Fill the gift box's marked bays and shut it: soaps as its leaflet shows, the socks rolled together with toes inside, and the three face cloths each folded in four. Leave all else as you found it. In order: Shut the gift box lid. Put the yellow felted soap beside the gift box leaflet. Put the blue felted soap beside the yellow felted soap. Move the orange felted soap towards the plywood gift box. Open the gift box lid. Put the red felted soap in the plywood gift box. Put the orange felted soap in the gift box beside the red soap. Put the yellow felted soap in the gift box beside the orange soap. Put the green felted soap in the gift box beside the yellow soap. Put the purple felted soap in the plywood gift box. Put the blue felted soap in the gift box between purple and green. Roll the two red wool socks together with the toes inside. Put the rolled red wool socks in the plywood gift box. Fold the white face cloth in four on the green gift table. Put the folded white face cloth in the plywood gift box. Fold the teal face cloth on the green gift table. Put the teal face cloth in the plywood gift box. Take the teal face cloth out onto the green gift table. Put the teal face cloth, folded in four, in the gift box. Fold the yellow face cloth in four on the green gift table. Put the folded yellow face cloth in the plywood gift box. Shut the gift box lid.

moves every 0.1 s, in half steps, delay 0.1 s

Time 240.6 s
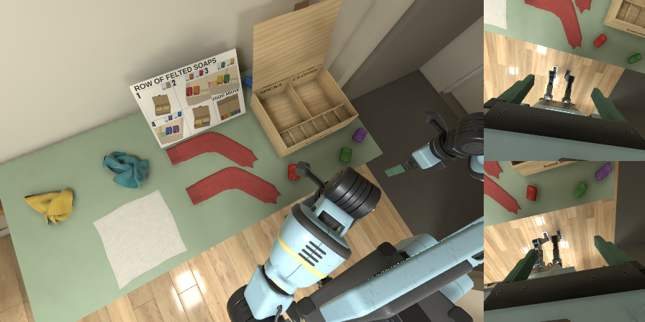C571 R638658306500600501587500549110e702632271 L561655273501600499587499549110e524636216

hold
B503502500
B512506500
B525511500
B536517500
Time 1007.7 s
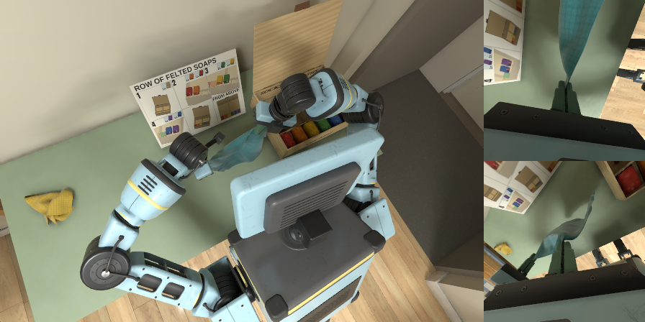C571 R533673332472596496596528503002e614659351 L491696311510599512545506411002e442655241

R512526486503474497500 L498488475488502518500
R511526485503474497500 L500488474490502517500
R511528485502474495500 L500488474490502517500
R511528485502474495500 L499488472488502518500
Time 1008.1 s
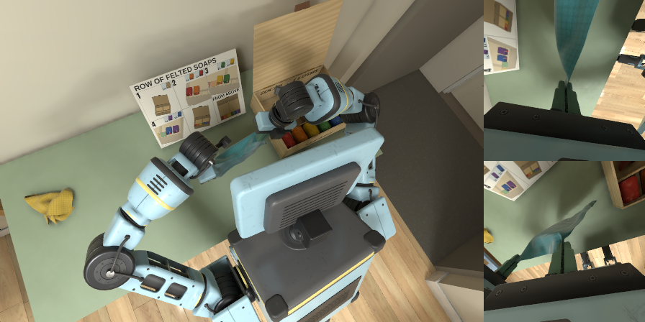C571 R536679329476597493594525523002e614663353 L490693305497600503543504410002e446650242

R511530485501474497500 L501488471488500518500
R511528485501474497500 L503488475490500517500
R510522487501480497500 L503492481492502512500
R505516491501486497500 L501494487493502509500
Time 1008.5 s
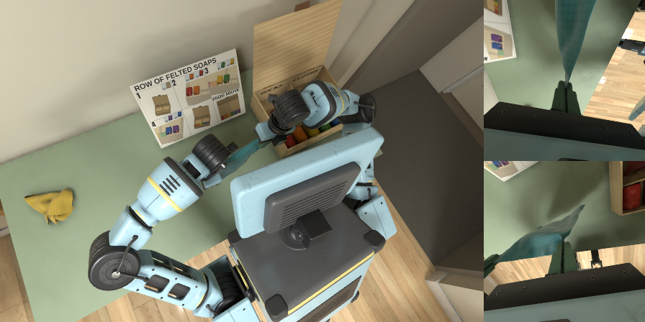C571 R538684326480597491589522539002e613667354 L490690299484599496542503409002e450645243

R502508495
R501502497502498499500 L499500498
hold
R500500500500500500500
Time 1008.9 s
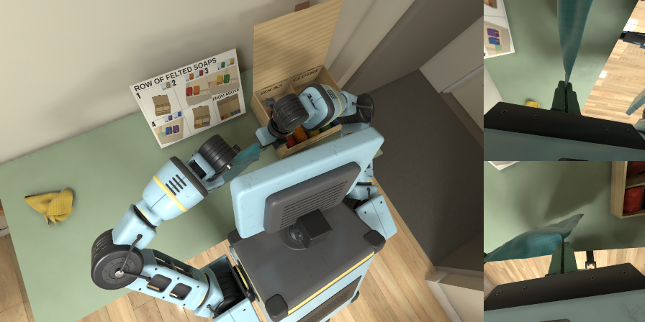C571 R539687325482598490586521547002e613668355 L490689297479597493541502409002e451644243

hold
hold
hold
hold
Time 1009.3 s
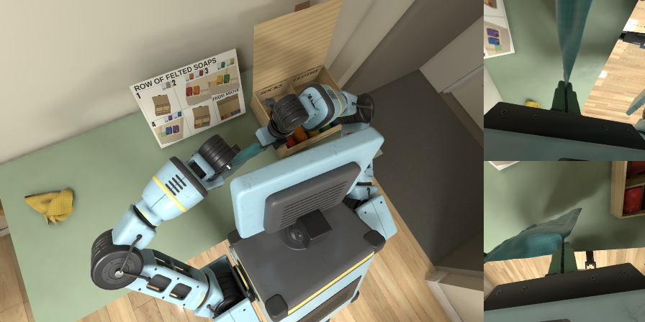C571 R539687325482598490586521547002e613668355 L490689297479597493541502409002e451644243

hold
hold
hold
hold
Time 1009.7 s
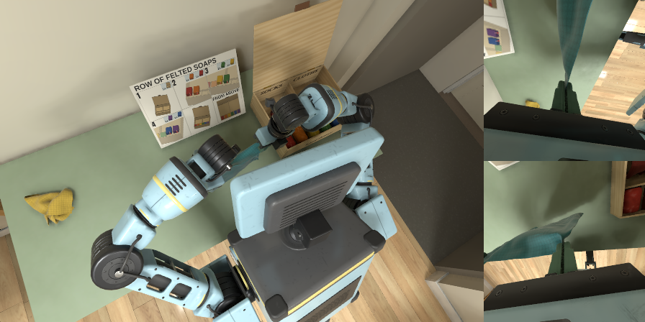C571 R539687325482598490586521547002e613668355 L490689297479597493541502409002e451644243

hold
hold
hold
hold
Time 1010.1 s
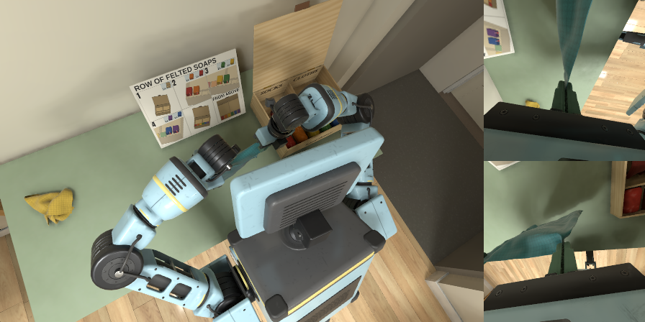C571 R539687325482598490586521547002e613668355 L490689297479597493541502409002e451644243

hold
hold
hold
hold
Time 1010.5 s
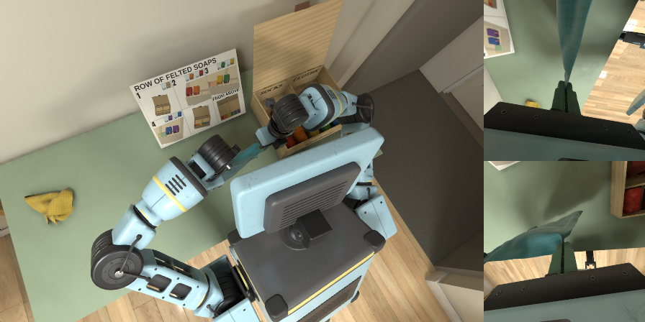C571 R539687325482598490586521547002e613668355 L490689297479597493541502409002e451644243

hold
hold
hold
hold
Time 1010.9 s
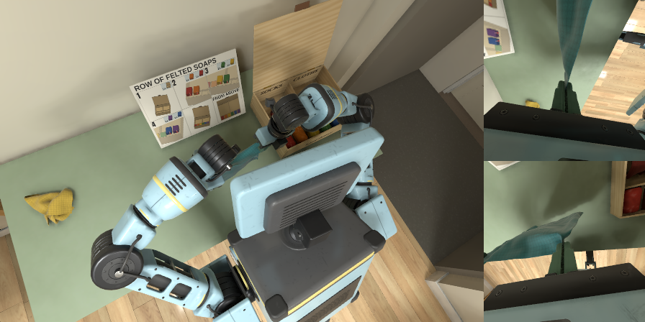C571 R539687325482598490586521547002e613668355 L490689297479597493541502409002e451644243

hold
hold
hold
hold
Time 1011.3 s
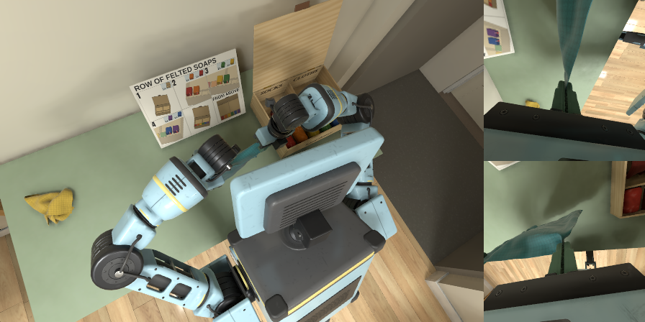C571 R539687325482598490586521547002e613668355 L490689297479597493541502409002e451644243

hold
hold
hold
hold
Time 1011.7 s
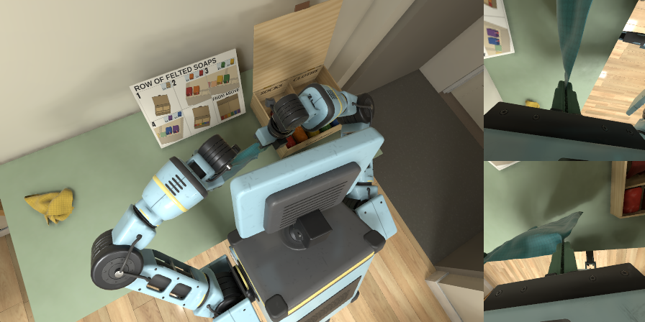C571 R539687325482598490586521547002e613668355 L490689297479597493541502409002e451644243

hold
hold
hold
hold
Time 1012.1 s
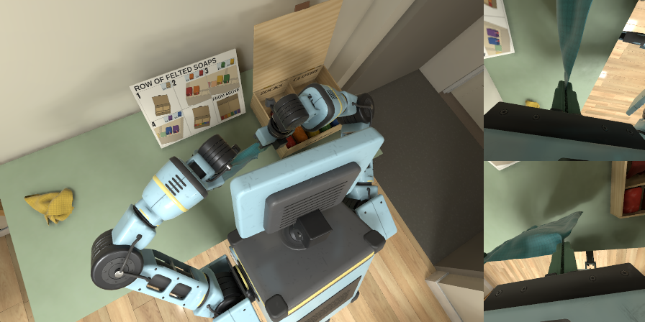C571 R539687325482598490586521547002e613668355 L490689297479597493541502409002e451644243

hold
hold
hold
R505510496 L505510496499500503500
R509522490 L508524492
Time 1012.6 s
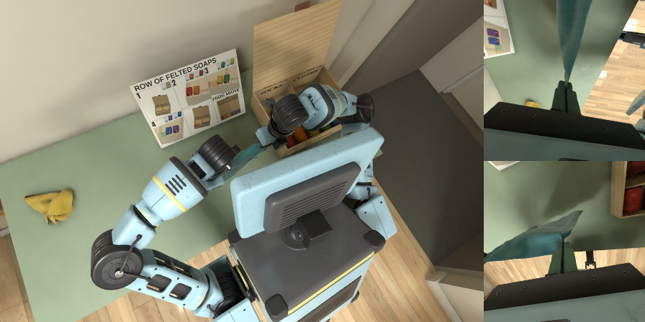C571 R539687325482598490586521547002e613668355 L490689297479597493541502409002e451644243

R512534488 L506536493498500505500
R511542491e518514506 L501542497497500508500
R508548494e516518506 L493542509
R504548498 L484538520
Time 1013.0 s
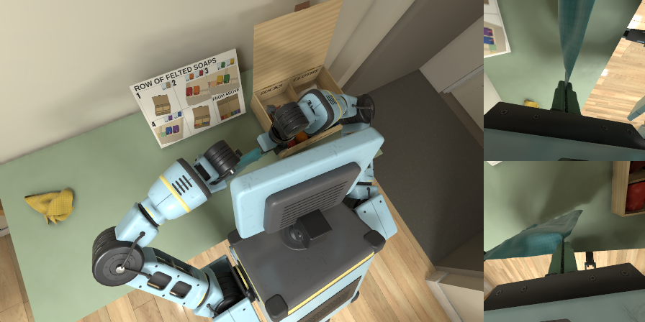C571 R541694322482598490586521547002e616671356 L491696296475596491541502409002e451645245

R496544510 L477530527
R488538523 L475524532
R483530531 L476522536
R479524537 L479522537
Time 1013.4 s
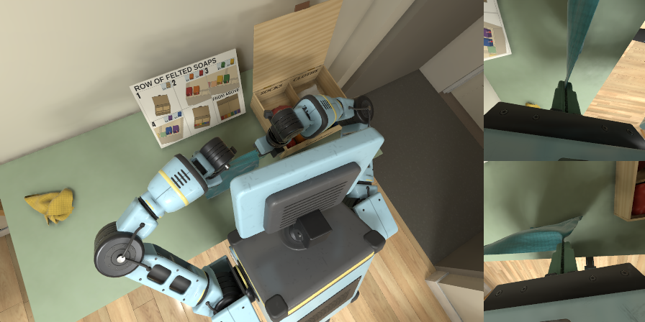C571 R541703324482598490586521547002e617677357 L488703300475596491541502409002e450649249

R480522539 L478522535
R480522539 L478524535
R479524537 L480526535e503512518
R479526537 L480528535e505510517
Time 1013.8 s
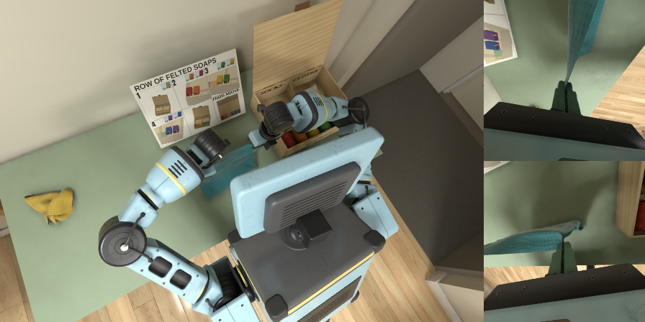C571 R536708332482598490586521547002e616681358 L483708309474596491541502409002e450653253

R481526536 L479528533502500499500
R481526536502500499500 L481528532501500497500
R480528535 L481530532501500497500
R482530534503500497500 L481532532503500497500
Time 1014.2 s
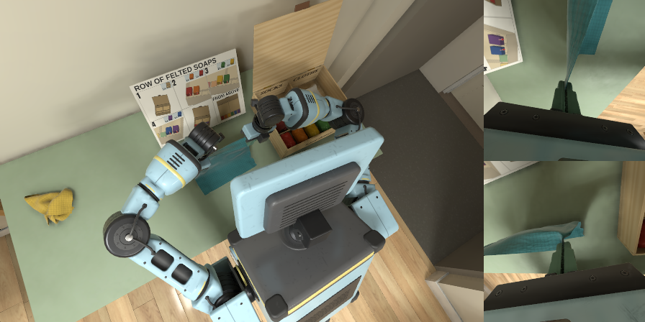C571 R531715341482598490586521547002e613685359 L479715317475597491541502409002e450656257

R483532533 L482532529
R481532532e487506499 L482532529501500497500
R483534531501500497500 L482534529501500497500
R483534531503500497500 L482536529503500497500
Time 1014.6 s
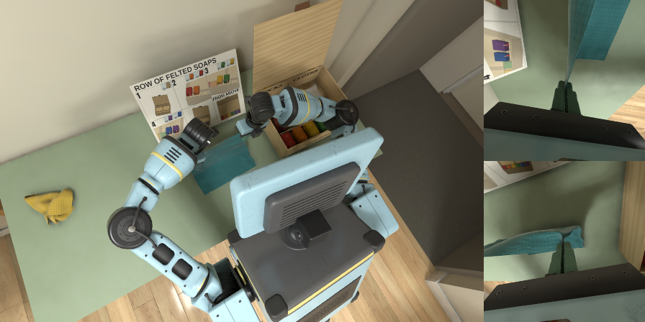C571 R527721348484598491586519547002e610687359 L475721323477597492541502409002e450661261

R483534531503500497500 L482534529503502497500
R485534530503500497500 L483534527500500496500
R485536530 L483536527500500496500
R484536529503500497500 L483536527503500497500
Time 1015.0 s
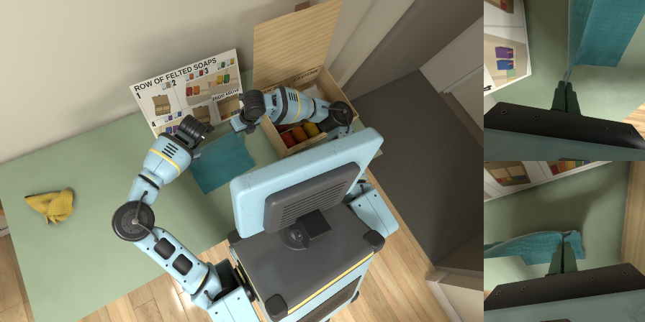C571 R523729356486599492586516548002e606690358 L471730330481598493541501409002e450667264

R483536531 L483536527503500497500
R485532530503500497500 L483534527503500497500
R489526524 L487528521501500497500
R492516516 L490518513
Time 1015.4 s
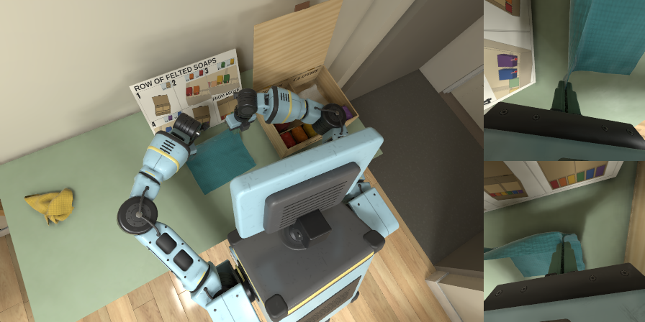C571 R519737362488599493587513548002e602694358 L468738337484598494541502409002e450672268

R495508509502500499500 L494508507502500499500
R500502504
hold
hold
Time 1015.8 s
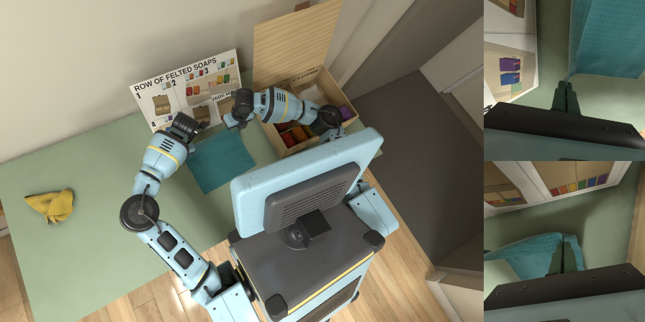C571 R518740364489599494587513548002e600695357 L467741339484599495541502409002e451674269

hold
R504508498501498497500 L506506493499500498500
R508516494503496497500 L512512486501500497500
R514518487503496497500 L517512478501500497500
R520514481503496497500 L520506470501500497500
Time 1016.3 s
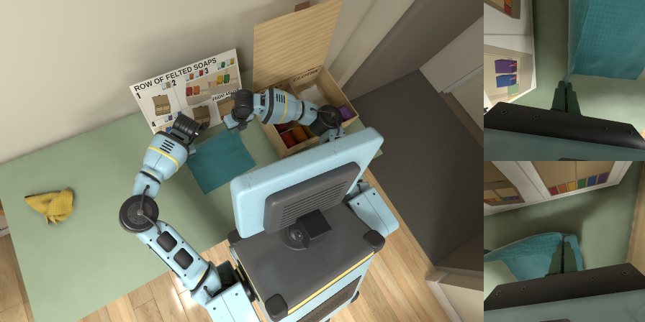C571 R519742364490599495586511549002e600696357 L468743337485599495541502409002e450675268

R521510474e515496505 L523502467
R524504468501498497500 L522500465499500498500
R524502468 L522500465e490488482
R524504468 L521500467e493484483
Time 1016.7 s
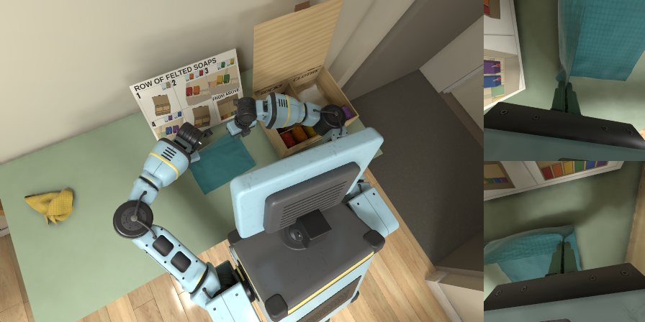C571 R523744358492600496585509552002e604696358 L473744331487599496541502409002e447674264

R524506468 L521504467e491492484
R524508468 L522508465
R522508469 L520510465
R522510469 L521512467
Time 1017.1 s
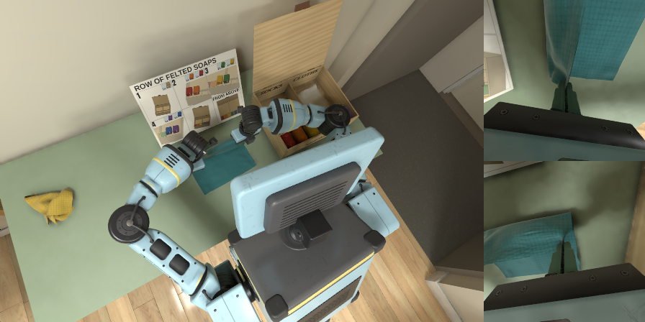C571 R527745351492600496585509552002e608696359 L477745323487599496541501409002e445673261

R522510469 L521512467
R522510469 L520512465
R521512467 L518514466
R519512468 L518516466
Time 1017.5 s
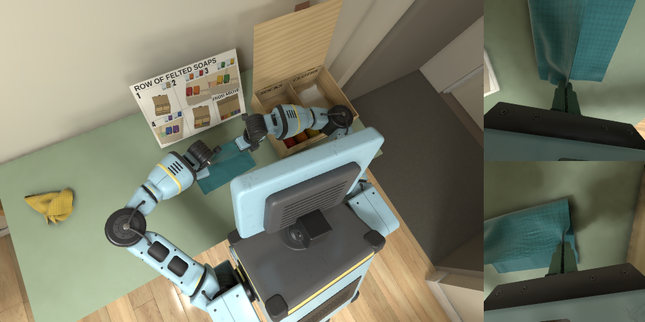C571 R531747345492600496585509552002e612698359 L482747316487599496541501409002e443673259

R520512470 L520516465
R521512472 L519514468
R516510476 L515510474
R511508485 L510508483e501492497
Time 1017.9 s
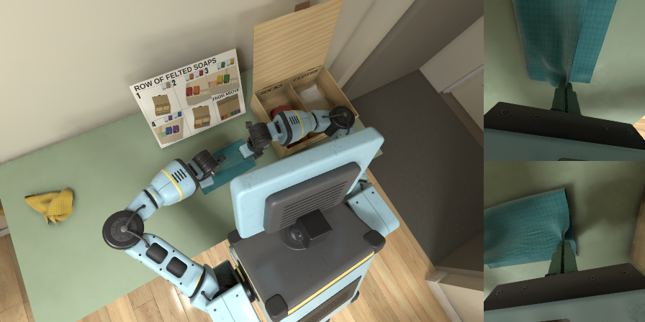C571 R535750339492600496585509551002e615700359 L485751310487599496541501409002e442674258

R508504492 L505504491e502494499
hold
hold
R500500500
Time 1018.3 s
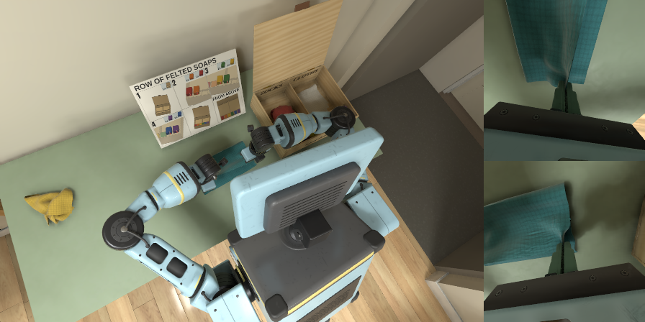C571 R537751336492600496585509552002e615701359 L487752307487599495541501409002e442673258

hold
R502502499 L501502497
R505504496 L502504495
R506506493 L504508490
R506508493 L506508489
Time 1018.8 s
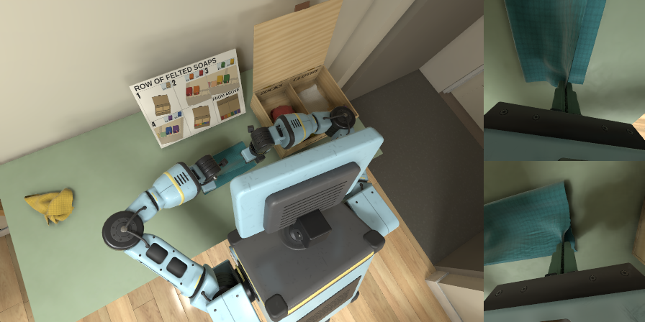C571 R537752335492600496585509551002e615701359 L488752306487599495541501409002e442673258

R506510493 L506510489
R508510492 L506510489
R506510493e504498500 L504512490
R505508496 L505512491
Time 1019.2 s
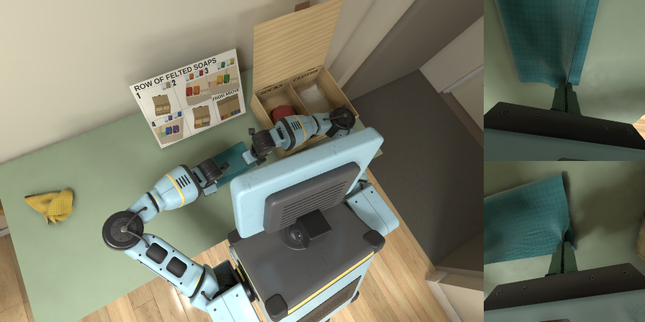C571 R539754333492600496585509552002e616702359 L489755304487599495541501409002e442674258

R503506497 L503510492
R504506498 L502506495
R504504498
hold
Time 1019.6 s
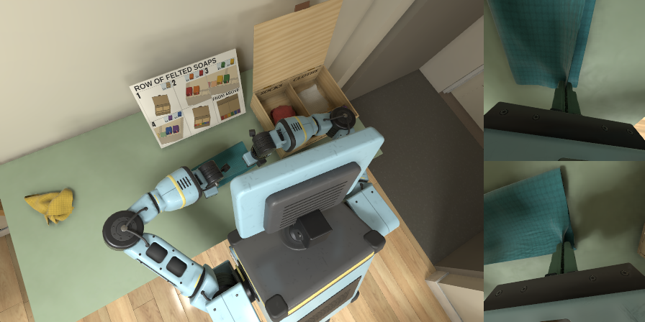C571 R539755332492600496585509551002e617702359 L490756303487599495541501409002e442675258

hold
R501500502
R501500502500500500526 L499500498501500502538
hold
L501498497500500500500
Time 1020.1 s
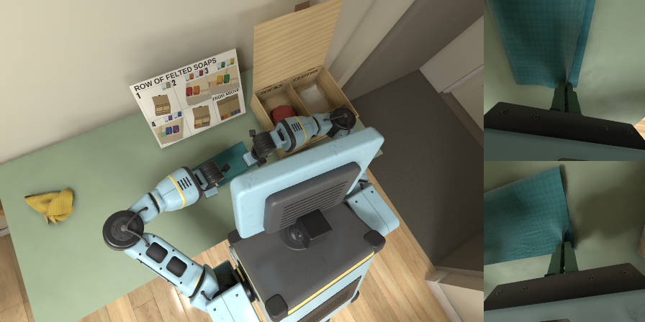C571 R539755332492600496585509551011e617702359 L490756302487599496541502409010e442675258

R500496500 L503492497
R500490500 L504488494
R497484499502500499500 L502484499499506498500
R494480496504500500500 L501478508499512498500
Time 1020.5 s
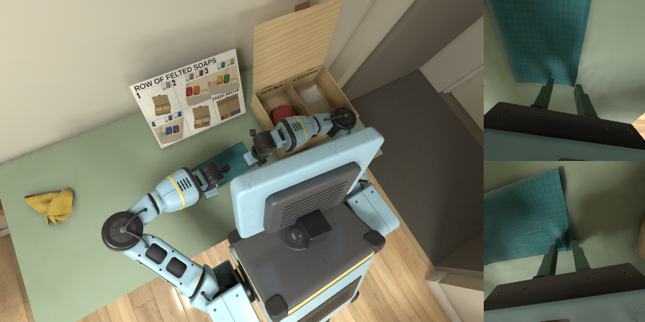C571 R540754332492600496585509551028e617702359 L490755301487599496540501408040e441674257

R489472494505498502500 L501470513499516498500
R489468494505498502500 L500464515498520496500
R489466494507500501500 L498460516498522496500
R489466494507500501500 L500462515498522496500
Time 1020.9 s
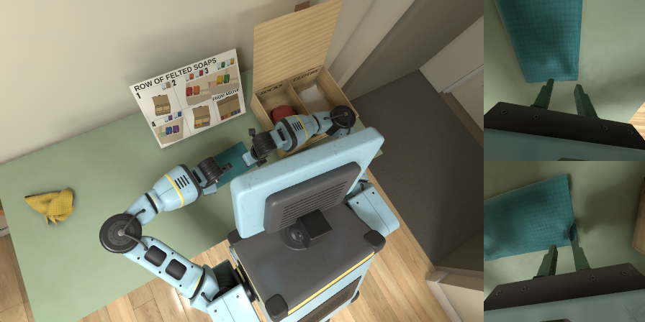C571 R537748331491600500585507552028e614698359 L490747305489599497528500404040e442672256

R491472495505498502500 L500470511498518496500
R495482498 L499482507497512499500
R497492499502500499500 L500490506
hold
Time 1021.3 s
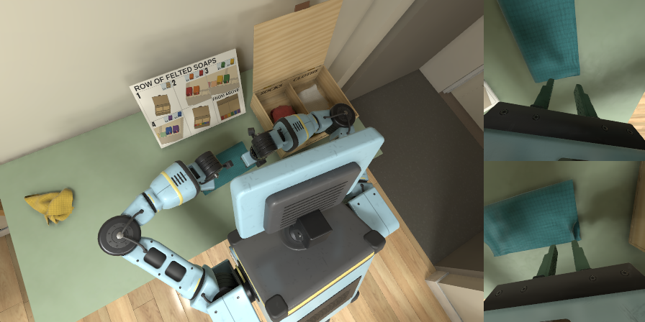C571 R536742330490599504584506553028e612695359 L490742307490599497516498401040e442670255

R500500500500500500500 L500500500
hold
R499500498500500500532 L500500500500502500520
R494500496 L501500508499508498500
R491500493 L503502516498514496500
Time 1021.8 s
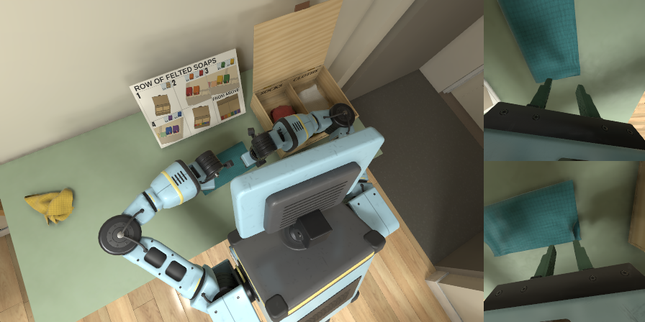C571 R536742330490599504585506553041e611695359 L490741307490599497515498401054e442670256

R487500490502500499500 L506502524496522495500
R484502487 L508500529495528493500
R483502485502498499500e474490496 L507500532495528493500e510504520
R483502485502498499500 L508502529495528493500
